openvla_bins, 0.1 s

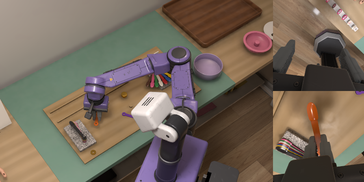R -163 106 1881, -4 60 80, 99 10 -3, 11. L -451 353 1375, -4 60 80, 37 -73 57, 94. Base. Camera 1655, 4 -60 -80

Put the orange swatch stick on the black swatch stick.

117 135 120 130 107 101 0 128 128 128 128 128 128 255 128 128 128
